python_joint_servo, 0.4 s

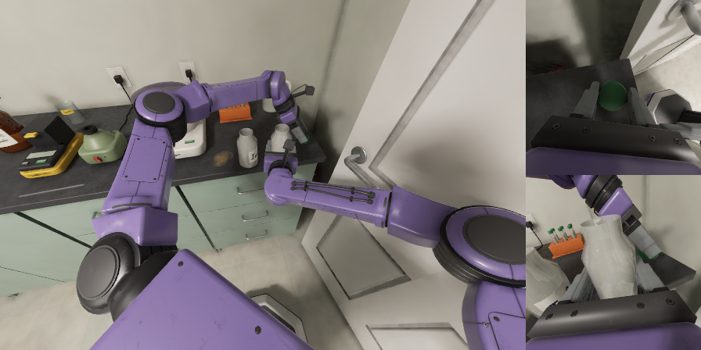R joints 103 -11 68 86 -7 74 91, 547 246 959, 87 46 -14, 47 -88 0, 66. L joints -66 140 -121 67 121 73 -75, 662 213 946, 22 -53 -82, -92 -39 1, 48. Torso joints 644. Camera 116 42 1357, 55 35 -76, 54 -84 0
right.servo_j([1.801, -0.199, 1.184, 1.500, -0.129, 1.284, 1.594])
right.gripper.move(0.066)
left.servo_j([-1.158, 2.436, -2.105, 1.167, 2.105, 1.267, -1.316])
left.gripper.move(0.048)
torso.move(0.644)

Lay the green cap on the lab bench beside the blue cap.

right.gripper.move(0.057)
left.servo_j([-1.160, 2.470, -2.261, 1.180, 2.283, 1.133, -1.386])
left.gripper.move(0.038)
